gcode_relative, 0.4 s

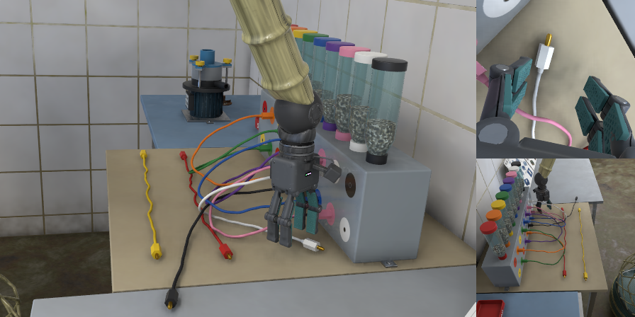R 766 -454 38, 3 -5 -100, -88 -47 0, 70. Base. Camera 327 -1335 503, 32 89 -32, 94 -32 5

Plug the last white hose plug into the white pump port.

G91 G1 X3.0 Y3.0 Z0.2 A0.6 B0.4 C-0.2 S29.6
